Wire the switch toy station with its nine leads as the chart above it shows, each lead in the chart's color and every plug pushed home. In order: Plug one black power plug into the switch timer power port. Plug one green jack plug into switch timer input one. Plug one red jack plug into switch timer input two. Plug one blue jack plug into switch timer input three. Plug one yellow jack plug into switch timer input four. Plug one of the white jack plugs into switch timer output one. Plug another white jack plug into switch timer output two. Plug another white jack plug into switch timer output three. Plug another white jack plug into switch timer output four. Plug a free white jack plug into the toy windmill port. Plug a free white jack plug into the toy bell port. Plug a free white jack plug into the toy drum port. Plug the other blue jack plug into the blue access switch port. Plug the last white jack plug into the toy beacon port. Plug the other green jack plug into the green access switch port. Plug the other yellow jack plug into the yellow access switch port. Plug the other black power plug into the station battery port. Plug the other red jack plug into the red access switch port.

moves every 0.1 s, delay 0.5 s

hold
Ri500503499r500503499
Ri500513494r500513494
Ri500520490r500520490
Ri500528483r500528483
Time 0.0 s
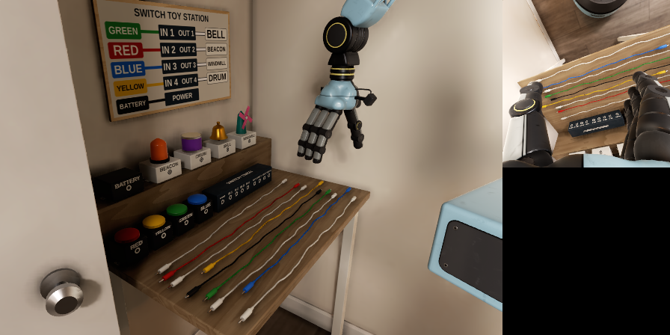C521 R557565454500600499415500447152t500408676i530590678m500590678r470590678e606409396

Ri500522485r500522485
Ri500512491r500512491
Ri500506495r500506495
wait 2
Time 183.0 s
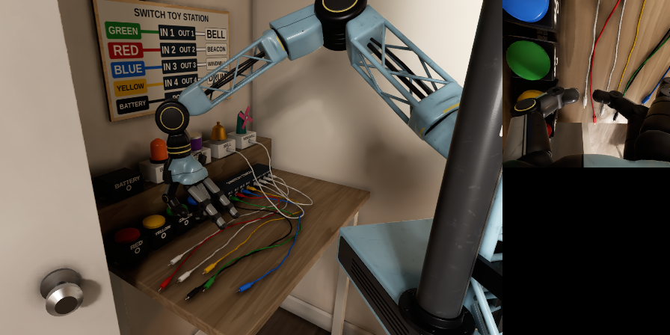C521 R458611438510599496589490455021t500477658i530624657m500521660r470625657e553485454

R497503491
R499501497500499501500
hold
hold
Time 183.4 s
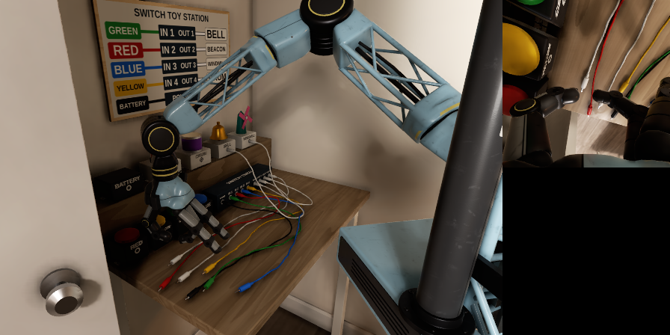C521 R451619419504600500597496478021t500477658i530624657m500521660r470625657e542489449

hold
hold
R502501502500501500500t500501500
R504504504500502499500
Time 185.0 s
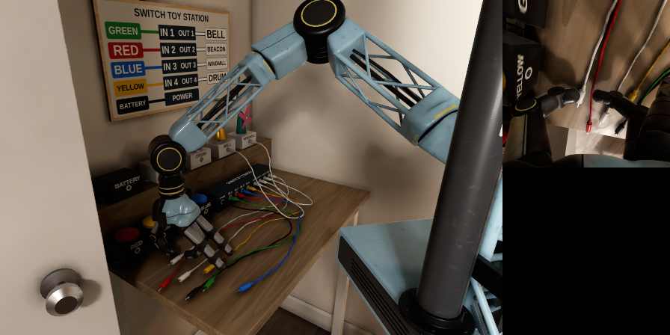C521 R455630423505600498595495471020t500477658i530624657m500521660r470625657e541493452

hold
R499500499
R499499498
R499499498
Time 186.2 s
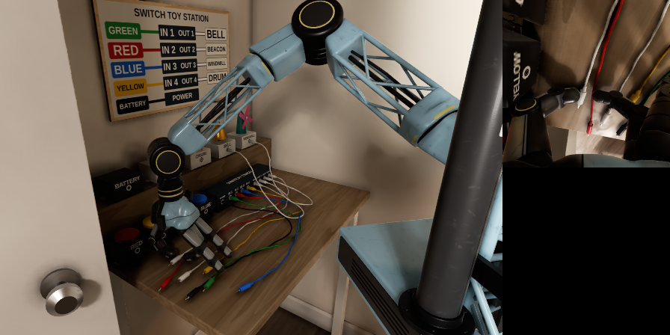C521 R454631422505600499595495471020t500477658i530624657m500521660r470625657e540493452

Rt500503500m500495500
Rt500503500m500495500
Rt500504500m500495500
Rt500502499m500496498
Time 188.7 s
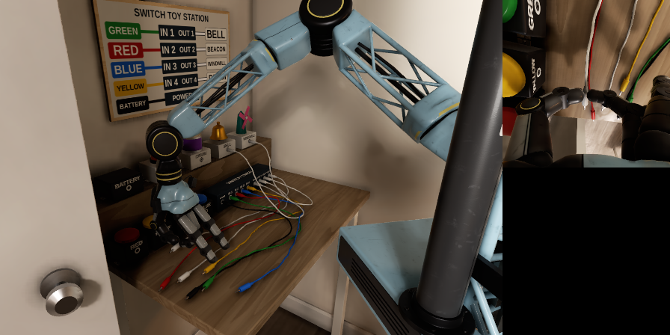C521 R455617424507600496587492452003t500484658i530615665m500511661r470618663e546485450

R509475528497520498500t500513492i500498501m500480486r500495503
R508480528497520498500i500498501m500479486r500493505
R509483529497519498500
R508486529497519498500t500514491i500498501m500478485r500496503
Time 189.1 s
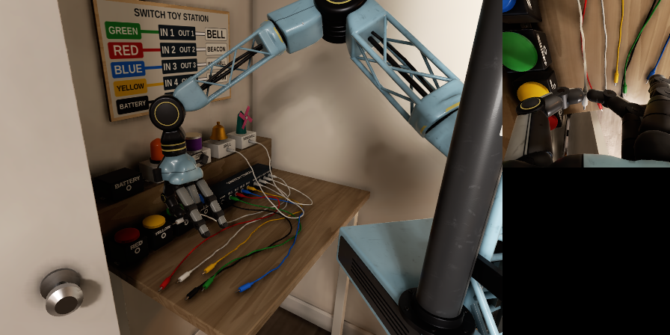C521 R458603434509599491570487430003t500484658i530611667m500511661r470615665e555479450

R508489529497519498500
R509492529497519499500t500515491m500476484r500498501
R509494529497519499500
R509495529497520500500t500515490i500498501m500475483r500498501
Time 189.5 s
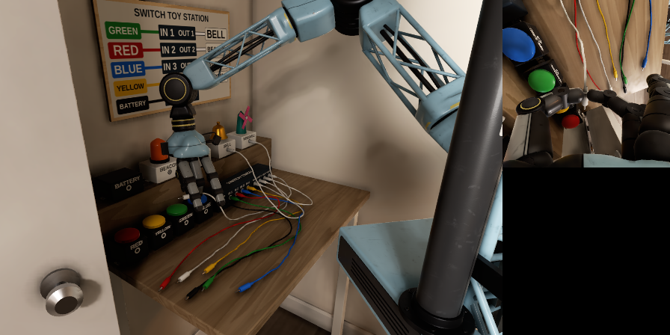C521 R461594444509598485550483415003t500484658i530609669m500511661r470611667e560476451

R508497529497520500500t500516490m500474482
R508498529497519500500
R508499529497519500500t500517489i500498501m500473480r500498501
R508500529497519500500
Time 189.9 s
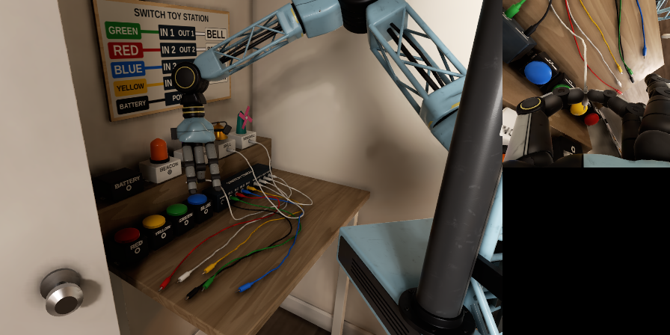C521 R465589457505597478522477405003t500485658i530607670m500511661r470607670e567476453

R509500530497519501500t500517488i500498502m500472479r500498501
R509500529497519501500
R509500529497520501500t500518487i500498501m500471477r500498501
R507500530497520502500
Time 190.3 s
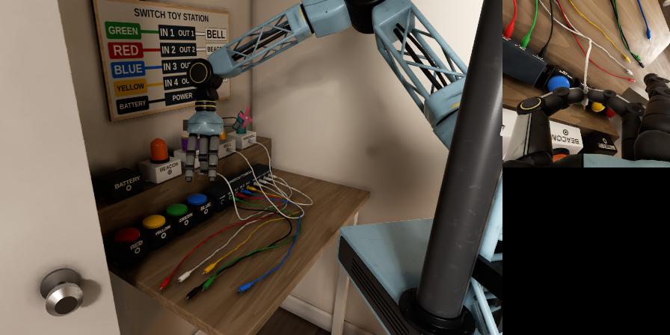C521 R468588467499596474498474404003t500485658i530606670m500511661r470606671e571476455

R505502531497519502500t500519487i500498501m500470477r500498501
R499506529498515502500t500519486m500469476r500498501
R492508524499511501500
R489508516499506501500t500520486i500498501m500468475r500498501
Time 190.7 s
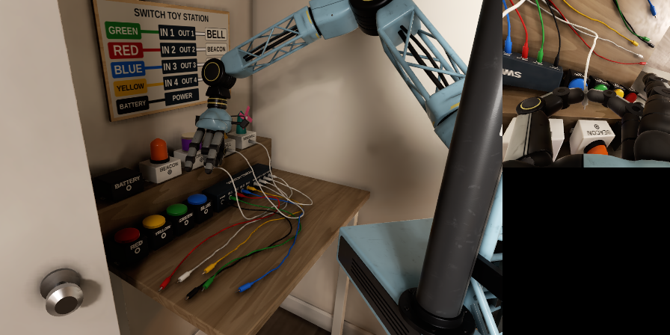C521 R472588481490595470468469410003t500485658i530604672m500511661r470604672e577477459

R491506509
R496503505t500521485i500498501m500467473r500498501
R498501502501500500500
Rt500522484i500498501m500466472r500498501
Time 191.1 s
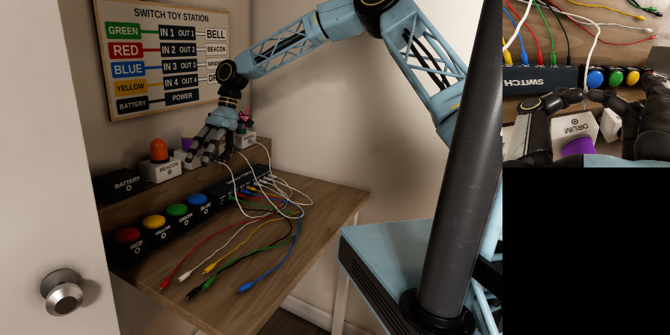C521 R472589493481594470449465422003t500485658i530602673m500511661r470602673e578481462

hold
Ri500505497m500465471r500505498
Ri500519488r500518489
Ri500522485r500522485
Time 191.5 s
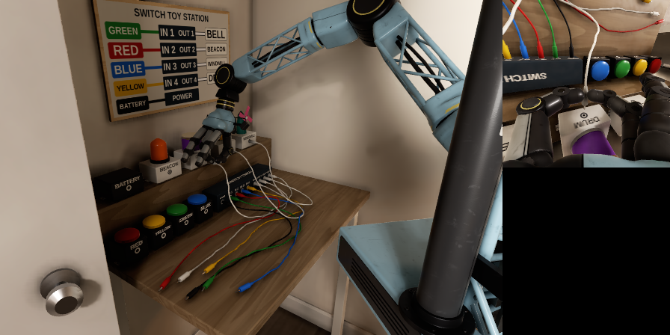C521 R469592497479593470446464424003t500485659i530600674m500511661r470600673e576483464

Ri500519486r500520485
Ri500512490
Rr500506495
hold
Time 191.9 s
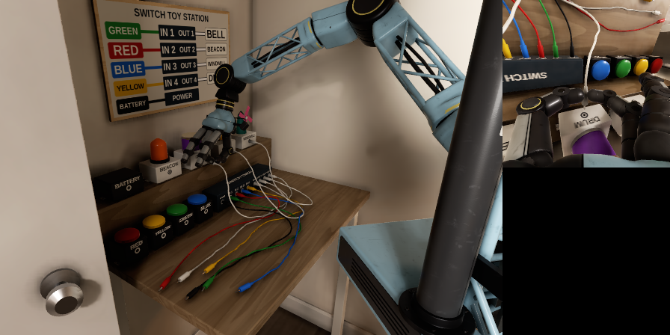C521 R469592497479593471446464424003t500485659i530600674m500511661r470600674e576483464

hold
hold
hold
R499499501
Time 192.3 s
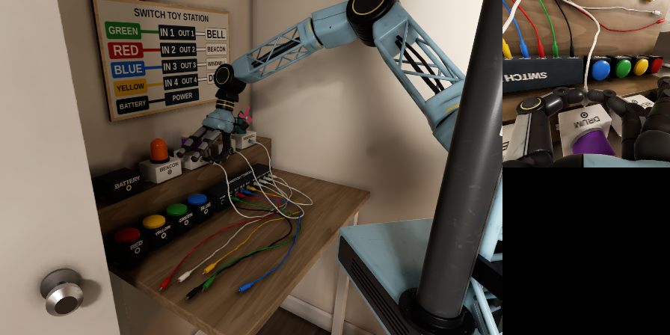C521 R469592497479593471446464424003t500485659i530624657m500511661r470625657e576483464

R497499502
R494500503
R492500504
R492499505
R493499505
R495500504
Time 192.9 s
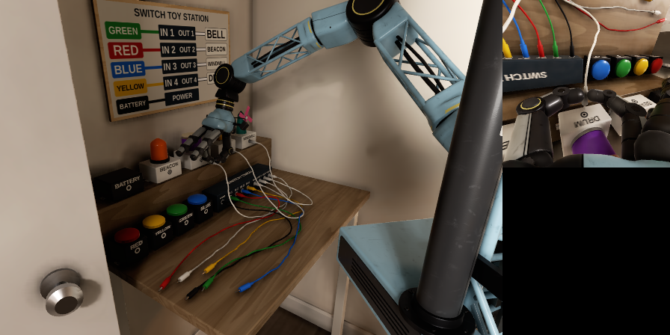C521 R469592497479593471446464424003t500485659i530626655m500511661r470626655e576483464

R496500503
hold
hold
hold
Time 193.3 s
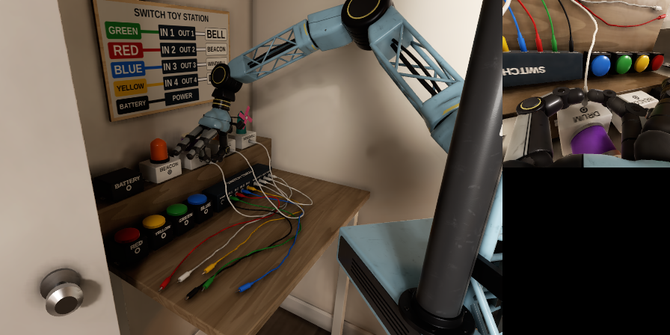C521 R466591499480593471446464424003t500485659i530626655m500511661r470626655e574485464

hold
R497499502
R494499504
R492499505
